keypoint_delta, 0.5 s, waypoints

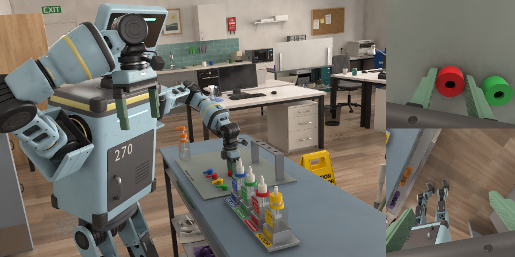R -143 180 826, 0 100 0, -49 0 -87, 110. L 132 643 1564, -1 100 0, 28 0 -96, 40. Base. Camera 1515, -2 25 97, 100 9 0

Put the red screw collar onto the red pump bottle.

R500500500 L501484498498500511501500487 B500500500
